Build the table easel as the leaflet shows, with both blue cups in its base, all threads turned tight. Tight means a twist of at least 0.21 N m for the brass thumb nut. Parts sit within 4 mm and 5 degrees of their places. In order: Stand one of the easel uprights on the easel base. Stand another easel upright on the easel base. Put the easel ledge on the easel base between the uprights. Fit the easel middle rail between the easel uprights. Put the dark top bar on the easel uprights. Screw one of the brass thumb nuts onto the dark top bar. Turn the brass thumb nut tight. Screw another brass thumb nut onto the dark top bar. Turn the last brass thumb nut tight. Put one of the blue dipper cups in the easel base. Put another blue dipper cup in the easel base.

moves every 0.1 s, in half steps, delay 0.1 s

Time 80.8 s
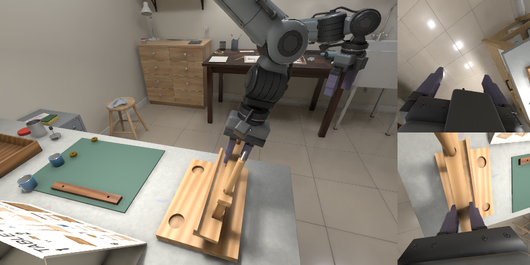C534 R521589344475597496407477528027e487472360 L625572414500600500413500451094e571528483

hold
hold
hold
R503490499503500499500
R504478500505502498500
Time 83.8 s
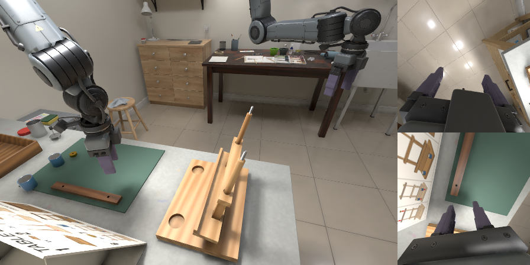C534 R433598353495600506483493598042e399466364 L625572414500600500413500451094e571528483

R424530501495534497500e475498520
R424530501495534497500
R427530500495534497500
R437536501495530497500
R453542501497522498500
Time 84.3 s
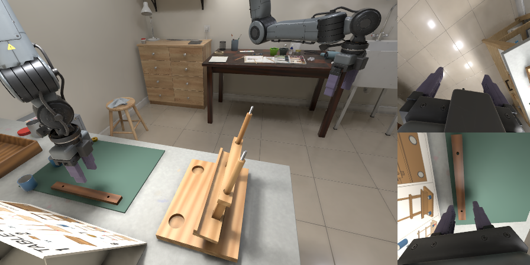C534 R412606353499600502517498599042e392467371 L625572414500600500413500451094e571528483

R477542501498512499500
R493536501
R500520500
R500506500
hold
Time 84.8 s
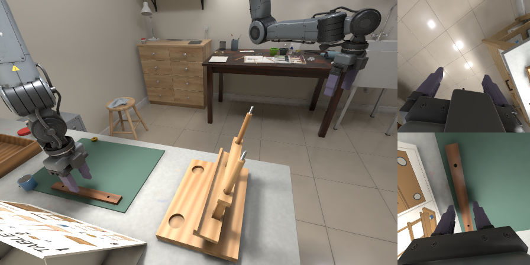C534 R405616353501600501527499596042e394473371 L625572414500600500413500451094e571528484

hold
R502508501
R500518500
R503526499499498502500
R503532499
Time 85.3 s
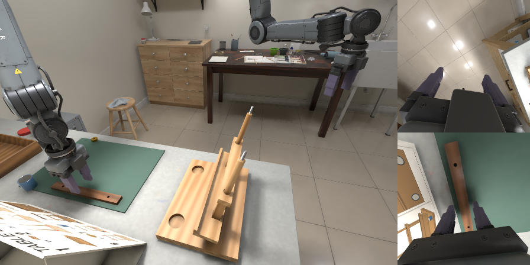C534 R405619354500600501527499596042e397477371 L625572414500600500413500451094e571528483

R502534501
R499530502
R500522500
R501512498
R500506500
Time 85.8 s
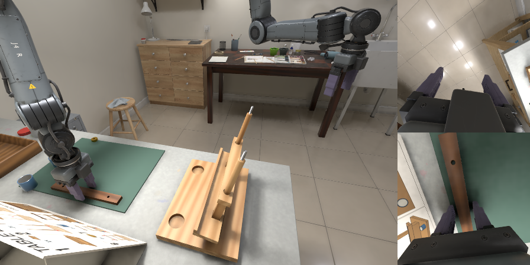C534 R406627353500600500526500596042e401483371 L625572414500600500413500451094e571528484

hold
hold
hold
R498498499498500499492
hold
R500500500
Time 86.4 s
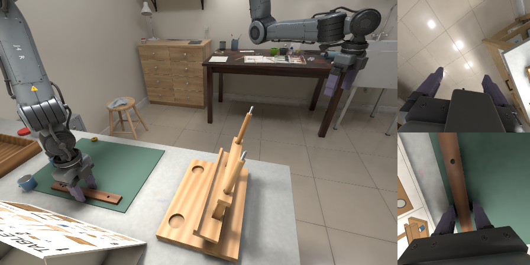C534 R406627353500600500526500596042e401483371 L625572414500600500413500451094e571528483

hold
R500500500500500500492
R500500500
R500500500500500500492
hold
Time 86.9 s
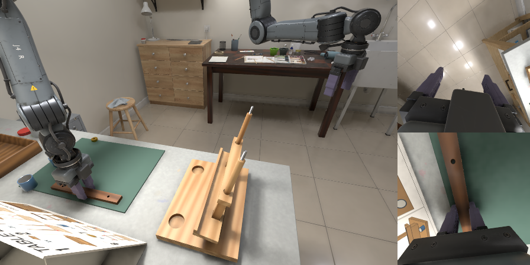C534 R406627353500600499526501596028e401483371 L625572414500600500413500451094e571528483

R500500500500500500492
hold
R500492500e501492494
R500478500
R509462496502498501500
R527448497502490501500
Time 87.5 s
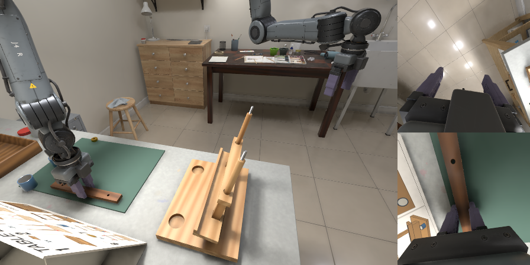C534 R406623353500600500526501597027e399479370 L625572414500600500413500451094e571528483

R551442492503482502500e480460495
R570444489505476503500
R581446486505470503500
R584446485503468502500
R583446487503470502500
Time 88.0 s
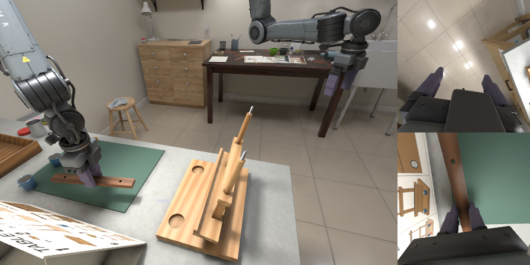C534 R423608351498600502505498600027e398470367 L625572414500600500413500451094e571528483

R583448487505470503500
R586448486505470503500
R586446486505470503500
R583446487505470503500e546484466
R583446487505470503500e551484467
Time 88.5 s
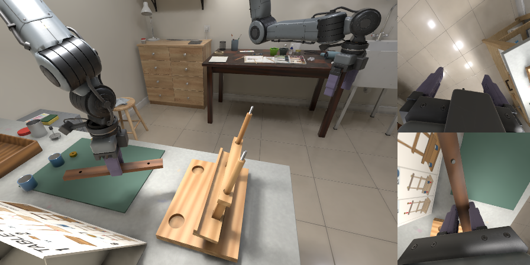C534 R447593347494600505475493597027e407466359 L625572414500600500413500451094e571528483

R583446487505470503500e554488469
R583446487505470503500e559486469
R584446485503470502500e565486470
R584446485503470504500e569482472
R583446487504470505500e575478473
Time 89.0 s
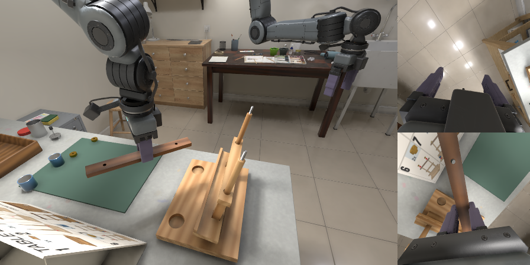C534 R470577343490599507449489585027e423461351 L625572414500600500413500451094e571528483

R583446487505470503500e577478477
R583446487505470503500e580470481
R583446487505470503500e582468484
R584446485503470502500
R583446487503470502500e586468494
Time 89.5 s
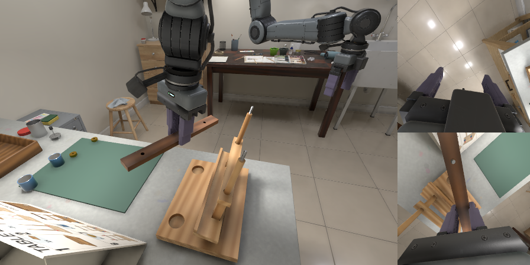C534 R493562339485599507426484566027e445454346 L625572414500600500413500451094e571528484

R583446487505470503500e593450502
R583448487504470505500e602450507
R586458491503470504500e597468516
R589476502505470503500e597488523
R580496508506474501500
